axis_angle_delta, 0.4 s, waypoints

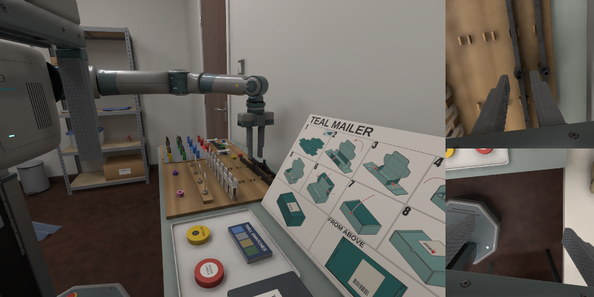R 457 -393 276, 0 0 -100, 0 -100 0, 128. L 776 187 86, 0 0 -100, 97 24 0, 30. Base. Camera 612 -589 352, 5 96 -29, 100 -6 -3

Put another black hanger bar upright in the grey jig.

right position: 0.0 0.0 0.0; rotation: -0.73 -0.69 -0.02 0.1
left position: 0.0 0.0 -4.5; rotation: -0.99 0.15 0.01 0.1
base: 0.0 0.0 0.0
